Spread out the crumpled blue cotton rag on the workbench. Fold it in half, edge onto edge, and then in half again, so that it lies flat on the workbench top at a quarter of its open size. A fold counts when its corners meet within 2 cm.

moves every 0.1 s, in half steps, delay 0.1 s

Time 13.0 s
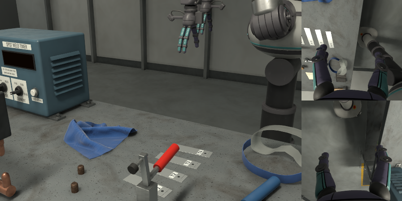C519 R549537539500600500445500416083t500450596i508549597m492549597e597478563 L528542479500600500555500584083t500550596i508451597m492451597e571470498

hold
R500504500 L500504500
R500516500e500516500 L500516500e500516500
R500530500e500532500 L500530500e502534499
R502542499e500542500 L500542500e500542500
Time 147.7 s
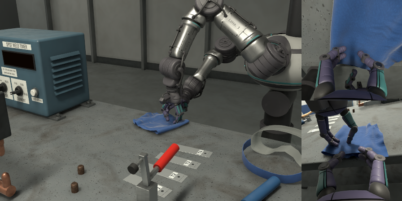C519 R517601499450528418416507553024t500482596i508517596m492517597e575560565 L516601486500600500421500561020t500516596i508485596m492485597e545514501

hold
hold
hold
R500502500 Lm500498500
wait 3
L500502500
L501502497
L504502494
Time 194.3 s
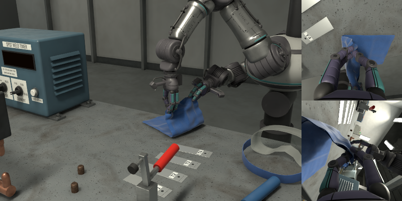C519 R530582481440520423517409463000t500496597i508502598m492505598e583585560 L512584466501600498449503586000t500506597i508499598m492498598e548505488

R474512546486520475500 L475508541489500493500
R474516544486520475500e515518507 L475510541491500493500
R474524544486520475500e518520502 L475518541491500493500
R475530541487520477500 L474526539489500493500
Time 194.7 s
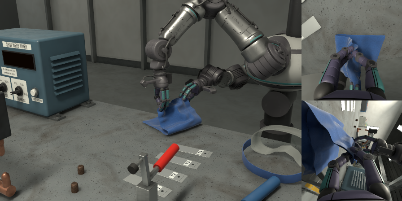C519 R523586492432525431491404473000t500496597i508502598m492505598e587589563 L506587476507599489449513585000t500506597i508499598m492498598e545513500

R478534538488520479500 L475530537488500496500
R479536536488520479500 L476532534490500495500
R483534528490516485500 L481532530492500495500
R487534522492510490500 L486530525492500495500
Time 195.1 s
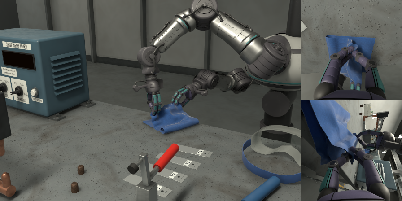C519 R519593499427530438475405483000t500496597i508502598m492505598e589592563 L501593483510598482450521584000t500506597i508499598m492498598e542520505

R493528515496506495500 L491522516494500496500
R495518508499504496500 L493516511
R497510503 L496508506498500501500
hold
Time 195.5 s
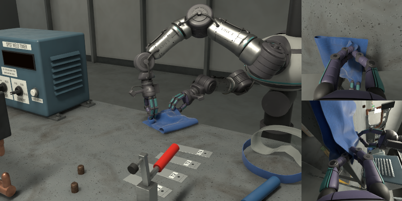C519 R517598502426531440470405487000t500496597i508502598m492505598e591594563 L499598486512597478450525583000t500506597i508499598m492498598e539527508

hold
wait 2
R501502502 L498502501
R499508503 L496506501499500498500
R499512503 L495510504
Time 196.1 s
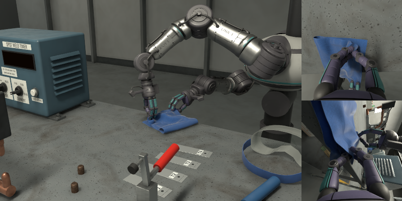C519 R517599502426531440470405487000t500496597i508502598m492505598e591594563 L499598486512597478450526583000t500506597i508499598m492498598e539527508

R499512503 L495512504501500497500
R499510503 L495510504
R499508503 L497508503
Lt500484491
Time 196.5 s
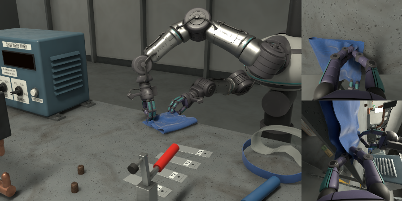C519 R517601503426531440470405487000t500496597i508502598m492505598e591594563 L498600487514597478451526583000t500506597i508498598m492498598e538529507

hold
L500504500
R500500500
L500500500
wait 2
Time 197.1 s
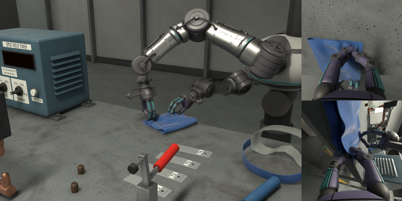C519 R517602503426531440470405487000t500496597i508502598m492505598e592594563 L497600487514597478451526583000t500506597i508499598m492498598e538529507

hold
L500500500
hold
hold
hold
L500500500
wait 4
Lt500485492i500512493m500512493
Lt500493496i500503497m500503497
Lt500504499i500493499m500493499
Lt500508499i500489499m500489499
Lt500510500i500488499m500489500
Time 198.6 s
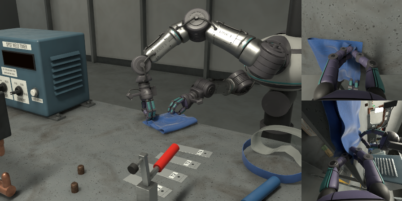C519 R517602503426531440470405487000t500496597i508502598m492505598e592594563 L497600487514597478451526583003t500508596i508494597m492494597e537529507

Lt500507500i500492500m500492500
Lt500503500m500497500
Li500499500
L500492500t500499500
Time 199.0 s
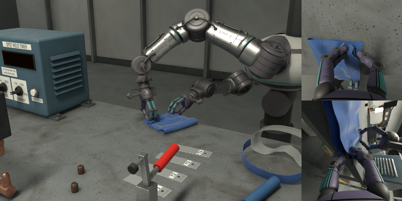C519 R517602503426531440470405487000t500496597i508502598m492505598e592594563 L497600487514597478451526583017t500515596i508486597m492487597e537529507

L501480502
L508472504503498503500
L519470510512498508500
L530474517519496512500
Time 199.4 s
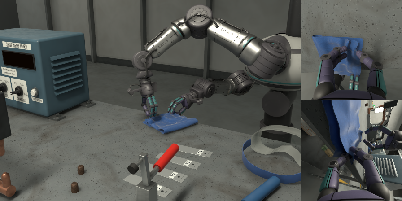C519 R517602503426531440470405487000t500496597i508502598m492505598e592594563 L499595489511598482449521583016t500514596i508486597m492487597e540524507

L537480520522496513500
L539486520522496513500
L533490515518498513500
L522492509512498508500
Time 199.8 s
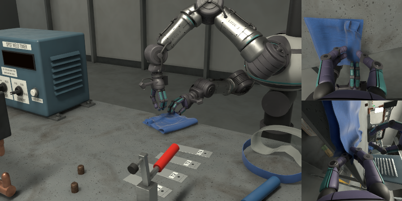C519 R517602503426531440470405487000t500496597i508502598m492505598e592594563 L507592493502600497446503584016t500514596i508486597m492487597e548514505

L510496505
hold
hold
L505514502
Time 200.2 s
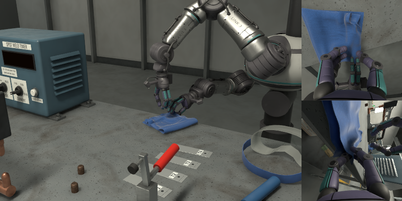C519 R517602503426531440470405487000t500496597i508502598m492505598e592594563 L508591493500600500445500584016t500514596i508486597m492487597e549512505

L511528507
L511530507
L508528504503502501500
L505524502
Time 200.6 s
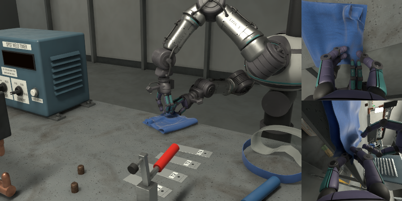C519 R517602503426531440470405487000t500496597i508502598m492505598e592594563 L510597495500600500445500584016t500514596i508486597m492487597e547514505

L503520501500500500500
L501512502
hold
L500500500
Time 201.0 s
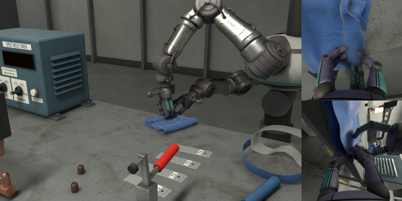C519 R517602503426531440470405487000t500496597i508502598m492505598e592594563 L510601495500600500446500584016t500514596i508486597m492487597e545516505

hold
hold
L502502499
L502506499
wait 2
